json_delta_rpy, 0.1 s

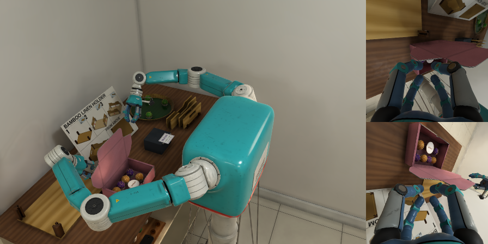R 559 -107 255, -10 67 -74, 48 68 55, 20, tips 0 -17 122, 16 0 122, 0 16 122, -17 0 122. L 535 260 248, 2 -57 -82, 73 -56 40, 26, tips 0 20 123, 19 0 123, 0 -19 123, -19 0 123. Base. Camera -298 986 1261, 37 -71 -60, -89 -45 -2

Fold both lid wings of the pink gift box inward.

{"right": {"position": {"x": -0.8, "y": 3.2, "z": -0.9}, "rotation": {"roll": -2.2, "pitch": 0.8, "yaw": -2.9}, "grip": 0.21}, "left": {"position": {"x": 0.2, "y": -2.2, "z": -3.3}, "grip": 0.21}}
